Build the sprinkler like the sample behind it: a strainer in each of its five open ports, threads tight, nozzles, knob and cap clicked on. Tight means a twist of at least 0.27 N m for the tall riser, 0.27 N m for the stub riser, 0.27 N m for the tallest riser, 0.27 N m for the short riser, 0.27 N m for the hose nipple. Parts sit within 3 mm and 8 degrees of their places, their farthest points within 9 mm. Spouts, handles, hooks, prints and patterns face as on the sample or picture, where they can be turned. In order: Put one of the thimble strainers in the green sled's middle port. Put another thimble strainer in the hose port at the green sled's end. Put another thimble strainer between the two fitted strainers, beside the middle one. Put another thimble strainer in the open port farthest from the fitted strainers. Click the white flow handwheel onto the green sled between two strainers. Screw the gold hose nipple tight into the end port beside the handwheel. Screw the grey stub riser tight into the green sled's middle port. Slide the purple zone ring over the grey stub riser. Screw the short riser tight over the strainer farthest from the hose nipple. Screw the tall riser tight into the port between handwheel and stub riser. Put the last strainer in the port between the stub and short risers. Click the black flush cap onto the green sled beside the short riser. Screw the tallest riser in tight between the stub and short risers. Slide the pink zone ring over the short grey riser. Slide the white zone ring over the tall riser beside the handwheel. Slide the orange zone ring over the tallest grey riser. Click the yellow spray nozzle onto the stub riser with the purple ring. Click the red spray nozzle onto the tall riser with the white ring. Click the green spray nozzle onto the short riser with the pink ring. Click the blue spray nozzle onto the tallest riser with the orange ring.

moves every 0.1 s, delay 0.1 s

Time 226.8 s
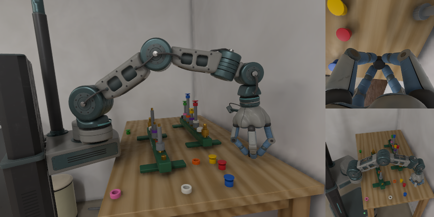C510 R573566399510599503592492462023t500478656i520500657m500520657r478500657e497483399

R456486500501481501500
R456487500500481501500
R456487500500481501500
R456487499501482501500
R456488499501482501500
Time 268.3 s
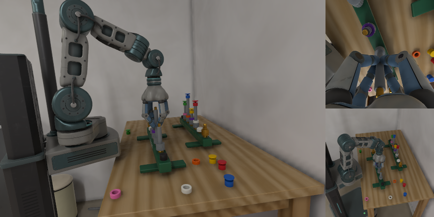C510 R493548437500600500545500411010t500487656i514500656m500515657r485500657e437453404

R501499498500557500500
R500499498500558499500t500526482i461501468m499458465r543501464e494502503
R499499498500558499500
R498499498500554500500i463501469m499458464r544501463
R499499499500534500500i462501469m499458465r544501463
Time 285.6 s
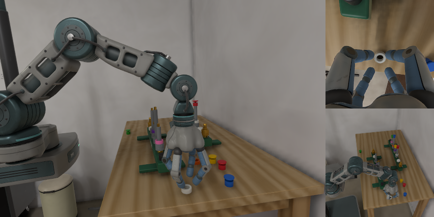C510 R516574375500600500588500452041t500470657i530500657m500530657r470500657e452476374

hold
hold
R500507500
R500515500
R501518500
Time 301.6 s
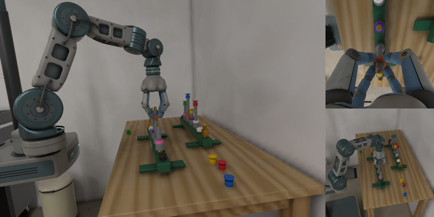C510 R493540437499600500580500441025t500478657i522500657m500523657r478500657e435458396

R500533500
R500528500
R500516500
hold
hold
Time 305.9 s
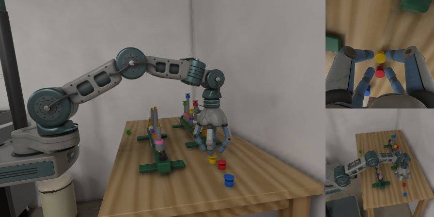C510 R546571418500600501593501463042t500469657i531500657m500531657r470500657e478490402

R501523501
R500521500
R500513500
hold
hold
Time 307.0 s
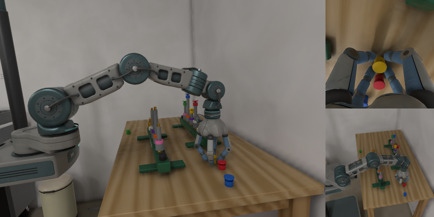C510 R546580418499600501593501463030t500475658i525500657m500525657r475500657e480494403

Rt500505500i495500500m500495500r505500500
Rt500505500i495500500m500495500r505500500
Rt500502499i497500499m500497499r503500499
Rt500505496i492500495m500491495r509500495
Rt500509495i486500492m500485492r514500492
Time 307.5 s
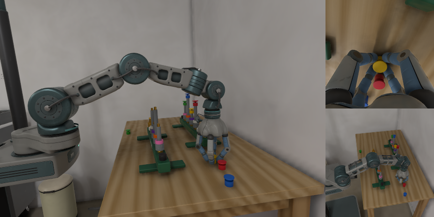C510 R547580418499600501593501463022t500480658i521500658m500521658r479500658e480494403

Rt500510495i485500492m500484492r515500492
hold
hold
R497489501t500517491i475500486m500474485r525500485
R493476504t500526484i462500473m500461472r538500472
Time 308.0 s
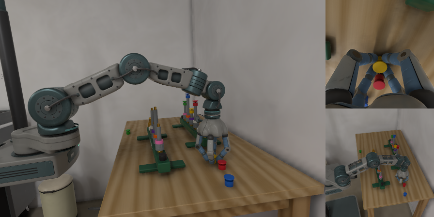C510 R546579418499600501593501463020t500481657i519500657m500520657r481500657e479492403

R485466509t500529481i458500467m500457466r542500467
R478461513
R473460516e475473499
R470461517e474475499
R468463518e474475500
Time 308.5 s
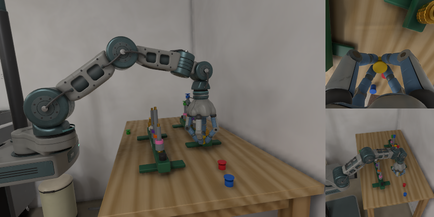C510 R536560425500600501593500463018t500482656i519500656m500519657r481500656e471481403

R467464520e475475502
R466466520e475479501
R466467520
R464468521
R463470522
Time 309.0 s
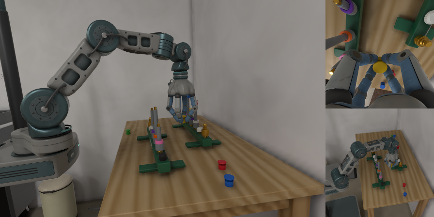C510 R518541436500600501593500463018t500482656i519500656m500519657r481500656e456468404

R463472523
R462475523
R460480524
R460486523
R467499519
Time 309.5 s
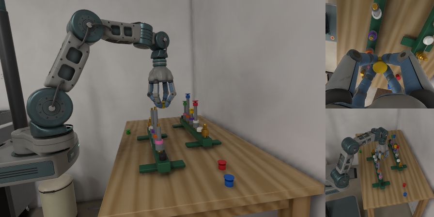C510 R498528450500600501593500463018t500482656i519500656m500519657r481500656e443460405

R477513515
R488521508
R495521503500499500500
R499513500
R500504500500500500500
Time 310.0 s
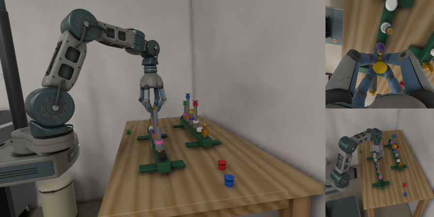C510 R489536456500600500593500464018t500482656i519500656m500519657r481500656e438459406

hold
hold
R501511499
R502522498
R502524499t500527482m500457465
R501520500
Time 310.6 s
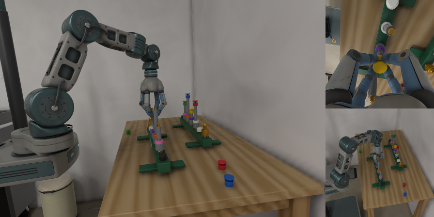C510 R489541455500600500593500464018t500482656i519500656m500519657r481500656e439459407

R500515500e503506502
R500511500e501505500
Re501502501
R500506499
hold
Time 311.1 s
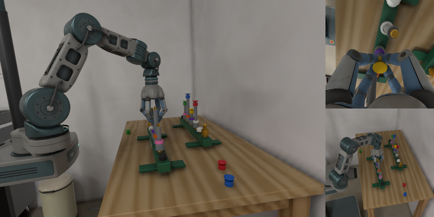C510 R490547455500600500593500464018t500482656i518500656m500519657r481500656e440461407

R500504499
hold
R500507500
R500510500
R500512499t500526484
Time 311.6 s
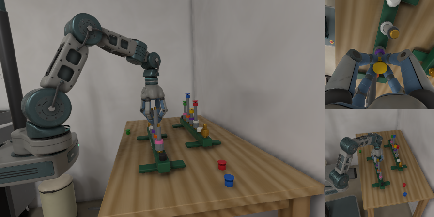C510 R490548455500600501593500464018t500482656i518500656m500519657r481500656e440461407

R500513499t500527482m500459467
R500516499
R500517499
R501513499
hold
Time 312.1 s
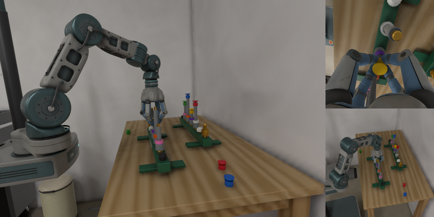C510 R489550455501600501593500464016t500483655i518500656m500518656r482500656e440462408

hold
R500506499t500514493i477500487m500477487r523500487
R501501499t500501500i501500500m500501500r501500500
R501500499t500498500i502500500m500502500r498500500
Rt500496500i504500500m500504500r496500500
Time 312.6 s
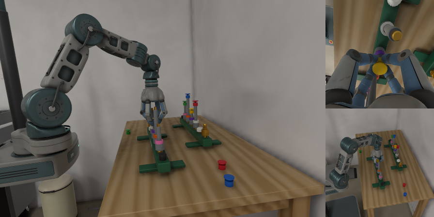C510 R489550455500600500593500464018t500482656i519500656m500519656r481500656e440462408

Rt500492500i508500500m500508500r491500500
R500500500t500489501i510500501m500509501r490500501
Rt500492501i508500501
Ri504500501
Rt500500501
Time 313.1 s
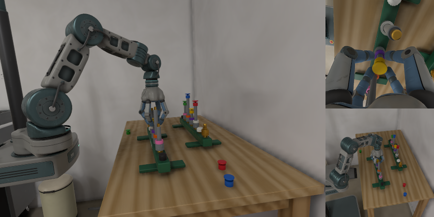C510 R490550455500600500593500464039t500470657i529500657m500529657r471500657e441462408

Rt500500501
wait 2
R500487500
R501472499
R503459498
R507453495
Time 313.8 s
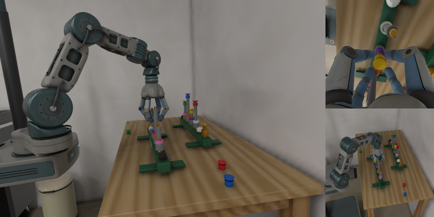C510 R490544455500600500593500464041t500469658i530500657m500530657r469500657e439460407

R516455489
R526463481
R536480474
R542497469e522511496
R543510468
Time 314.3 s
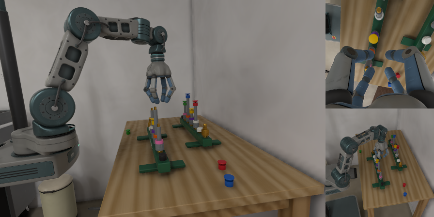C510 R502523445500600500593500464041t500469658i530500657m500530657r469500657e445460403

R542518468
R540523471
R539527472
R538529472
R537531473
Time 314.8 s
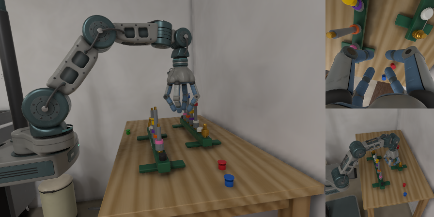C510 R522533429499600500593501464041t500470658i530500657m500530657r469500657e456467401

R536533475
R535535475
R534536475e527529495
R532538477
R529539479
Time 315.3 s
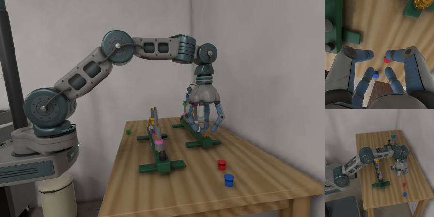C510 R540551414499600500593501464041t500470658i530500657m500530657r469500657e471480398

R526538482
R517533489
R508526495
R502514499
hold
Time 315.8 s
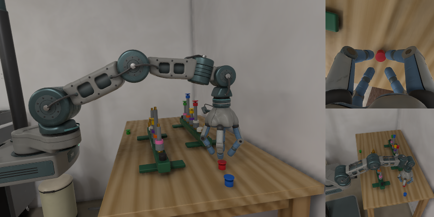C510 R551569405499600500593501464041t500470658i530500657m500530657r469500657e481493397

hold
hold
R500509501
R501519500
R501523500
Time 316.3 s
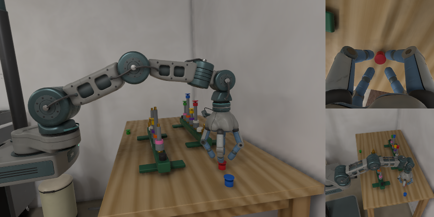C510 R551574405500600500593500464041t500470658i530500657m500530657r469500657e482495397

R500521500
R500513500
hold
hold
Rt500505500i495500500m500496500r505500500
hold
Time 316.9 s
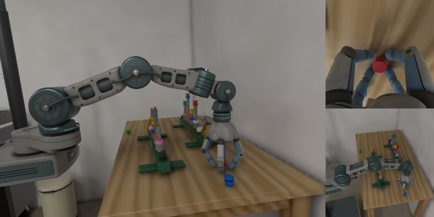C510 R552580405500600500593500464041t500470658i530500657m500530657r469500657e482497397

Rt500505500i495500500m500495500r505500500
Rt500505500i495500500m500495500r505500500
Rt500505500i495500500m500495500r505500500
Rt500505500i495500500m500495500r505500500
Rt500505500i495500500m500495500r505500500
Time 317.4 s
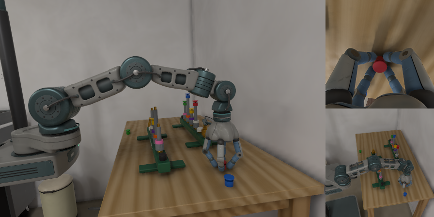C510 R552580405500600500593500464027t500477658i523500658m500523657r477500657e482497397

Rt500503500i495500500m500498500r505500500
Rt500503498i496500498m500496498r504500498
Rt500506496i491500495m500490495r509500495
Rt500510495i485500492m500485492r515500492
Rt500510495i485500492m500485492
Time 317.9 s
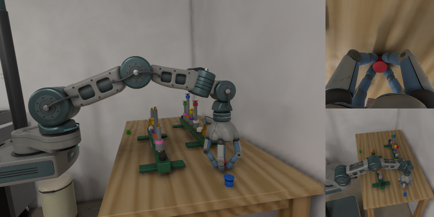C510 R552580405500600500593500464022t500480657i520500658m500521657r480500657e482497397

hold
Rt500509496m500486493
hold
Ri486500493
hold
R499498501t500512494i482500490m500481490r519500490
R495489505t500521488i468500480m500468480r532500479e494495499
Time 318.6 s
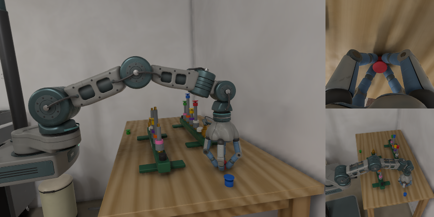C510 R552580405500600500593500464020t500481657i519500657m500520657r480500657e482497397

R490478510t500529481i458500468m500458468r542500467
R481470517i458500467m500458467
R473467525
R469465530
R468466531
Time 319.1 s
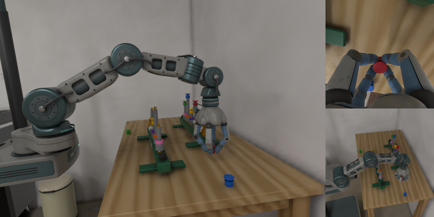C510 R543566415500600500593500464018t500482656i519500657m500519656r481500656e475487399

R468468531
R467469531
R467469531
R467469532e478484507
R467470532
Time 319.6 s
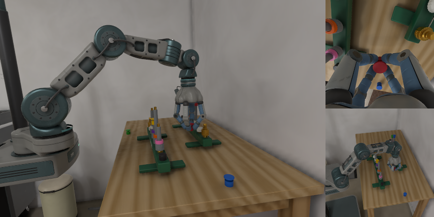C510 R525549433501600500593499464018t500482656i519500657m500519656r481500656e461472404

R467471532
R467472533
R466472533
R466472533
R466473533
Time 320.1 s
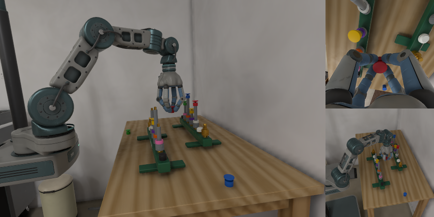C510 R508533451500600500593500464018t500482656i519500657m500519656r481500656e450464409

R466474534
R465475534
R466479532
R470485529
R480499519
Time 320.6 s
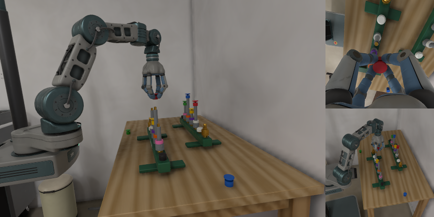C510 R490520470500600500593500464018t500482656i519500657m500519656r481500656e443460415

R490510509
R497510503
hold
hold
hold
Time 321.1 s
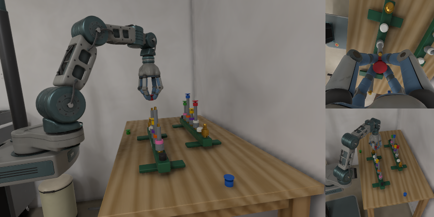C510 R486523474500600500593500464018t500482656i519500657m500519656r481500656e441460418

hold
R501511499t500527483i458501467m500458467
R501522498
R501524499
R500520500
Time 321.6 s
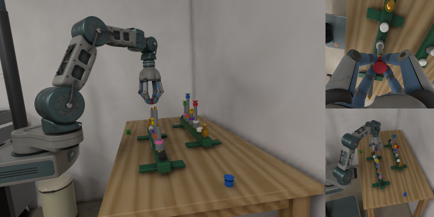C510 R486530474500600500593500464018t500482656i519500657m500519656r481500656e442460417

R500516500
R500511500
R500507500
hold
hold
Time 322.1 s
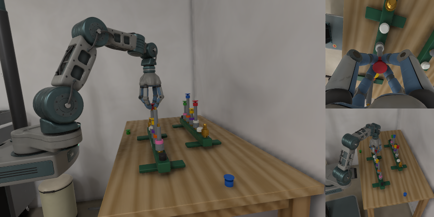C510 R486534474500600500593500464018t500482656i519500657m500519656r481500656e442461418

R500508499
R500511499
R500513500
R500513499
R500515499t500527482i460500468m500459469
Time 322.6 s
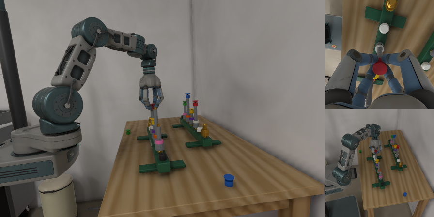C510 R486535474500600501593500464017t500483655i518500656m500518656r482500656e442461418

R500517499
R500515499
R501513499
hold
hold
R501506499t500514492i477500487m500477487r522500487
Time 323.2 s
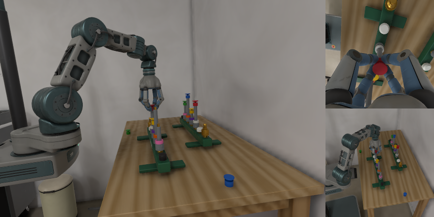C510 R486537474501600501593500464016t500483655i518500656m500518656r482500655e442461418

R501501499t500501500i499500500m500500499r499500500
R500500499t500498500i502500500m500502500r498500500
Rt500496500i504500500m500504500r496500500
Rt500491500i509500500m500508500r492500500
Rt500489501i510500500m500510501r491500501
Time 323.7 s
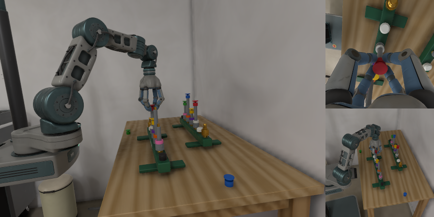C510 R486537474500600500593500464024t500479656i522500657m500522656r479500656e442461418

Rt500492501m500507501
Rt500497501i504500501r496500501
hold
Rt500500501
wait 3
R500488501
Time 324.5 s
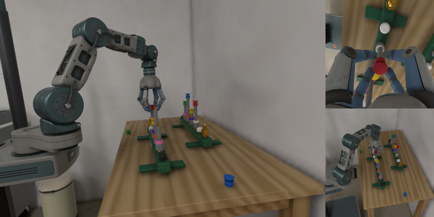C510 R486536474500600500593500464041t500470658i531500658m500530657r470500657e442461418

R498477503
R491474509
R484479518
R475490529
R469502536
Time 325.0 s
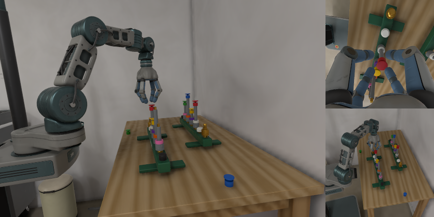C510 R480526482500600500593500464041t500470658i531500658m500530657r470500657e440459421

R467512537
R468517536e495509523
R469521535
R470523535
R470526534
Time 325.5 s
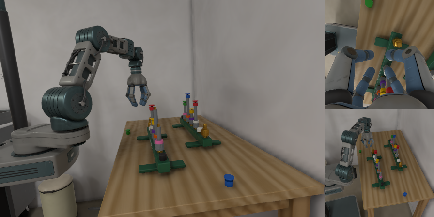C510 R465534500500600500593500463041t500470658i531500658m500530657r470500657e438463432

R471527533
R472528532
R472530531
R473533530
R475534528
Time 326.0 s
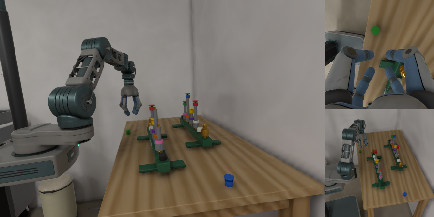C510 R450550519500600499593500464041t500470658i531500658m500530657r470500657e435468448

R479536524
R483536520
R490531512e497518514
R496523504e499512506
R500512499e500504500
